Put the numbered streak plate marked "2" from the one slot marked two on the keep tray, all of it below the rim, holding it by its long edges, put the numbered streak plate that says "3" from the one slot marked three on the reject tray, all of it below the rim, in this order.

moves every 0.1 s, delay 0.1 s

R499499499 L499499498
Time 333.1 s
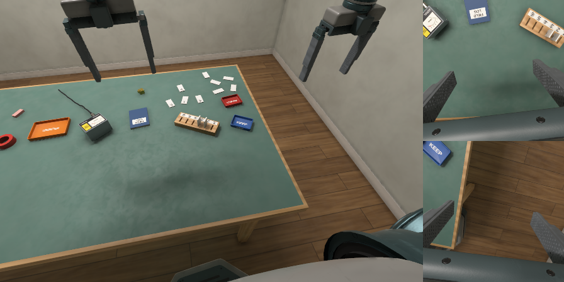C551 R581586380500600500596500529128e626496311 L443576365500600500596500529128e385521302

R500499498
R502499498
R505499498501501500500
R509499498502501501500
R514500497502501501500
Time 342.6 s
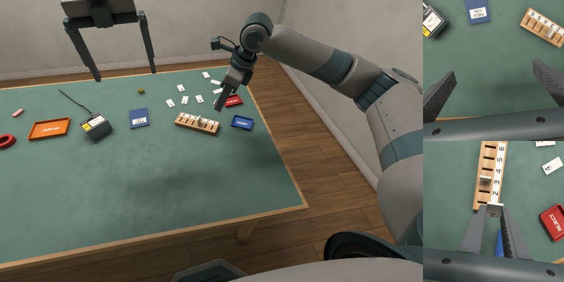C551 R506617382476597508532500595024e598572348 L443576364500600500596500529128e386520302

R520499503492500477500e468474517
R520501504492500477500e469467516
R521504504493500477500e469462515
R521510504493500477500e467467513
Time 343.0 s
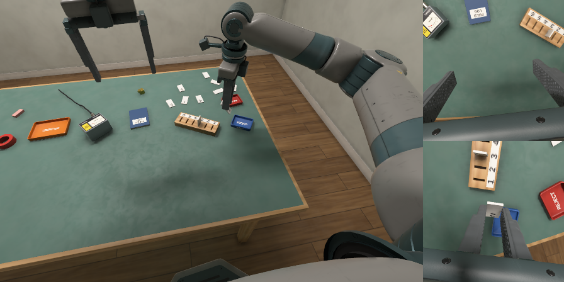C551 R513618383500600499532501595024e590566352 L443576364500600500596500529128e386520302

R521515504493500478500e464470512
R521520504492500478500e461475511 L500499499
R521523504493500478500e458481510
R519525504493500478500e453487508 Le503502502
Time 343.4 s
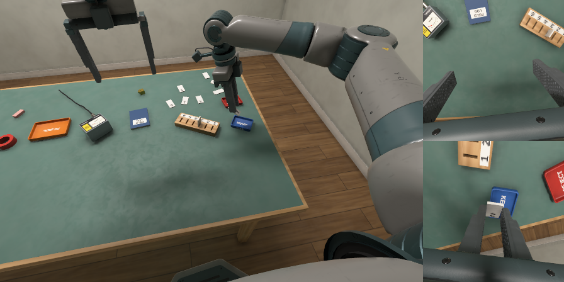C551 R521624385530595489532501595024e576553357 L443576364500600500596500529128e386521302

R517524503493500478500e447491507 Le502499501
R514524502493500478500e443499505
R511520502494500479500e443505503
R507515501495500484500e452507501
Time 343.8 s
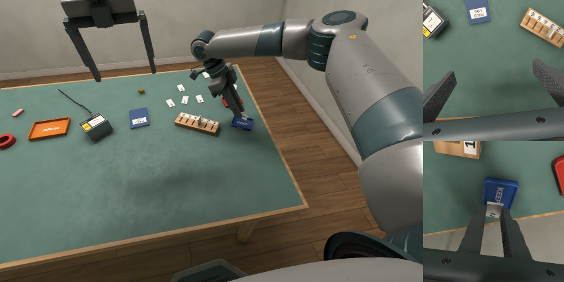C551 R527633387554582481533501594024e558551358 L443576364500600500596500529128e386520302

R503510500497499489500e463508500
R501505499499499494500e479506499
R501502499e488506500
R501500499500500499500e492503500
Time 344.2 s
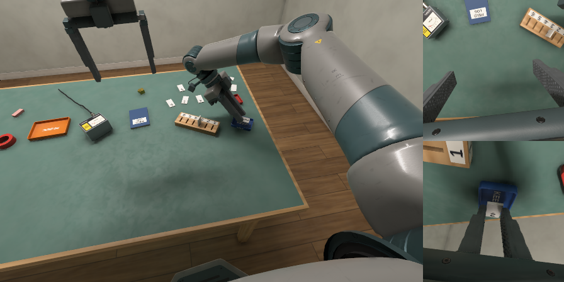C551 R528637387564574478533500595024e550552358 L443576364500600500596500529128e386520302

Re494504500
hold
hold
hold
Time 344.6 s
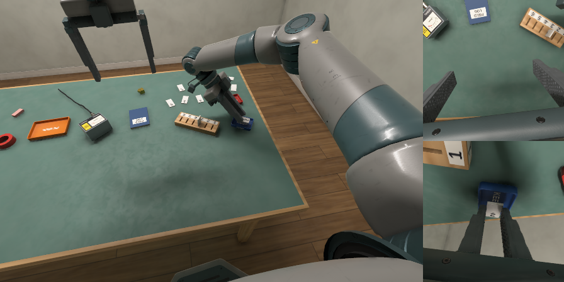C551 R528637387564573478533500595024e549552358 L443576364500600500596500529128e386520302

hold
hold
R501499499
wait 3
R501501499
R502503499
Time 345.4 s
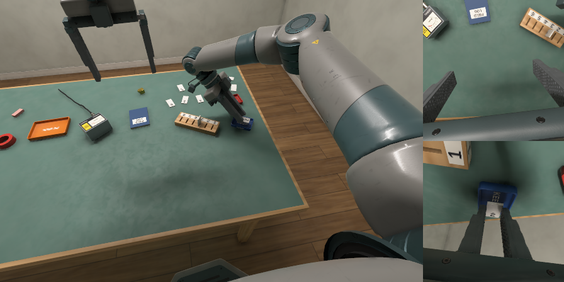C551 R528637387564573478533500595024e550552358 L443576364500600500596500529128e386520302

R502506499
R502508499
R501509499
R500509499
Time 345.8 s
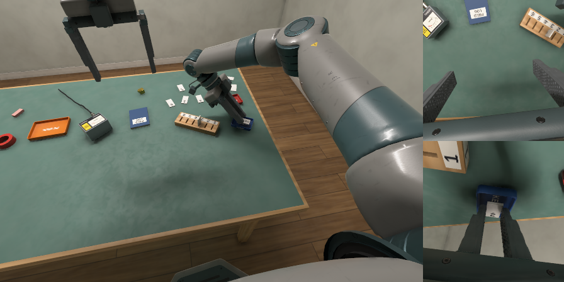C551 R529639387564573478533500594024e550554358 L443576364500600500596500529128e386520302

R500507499
R500505498
hold
hold
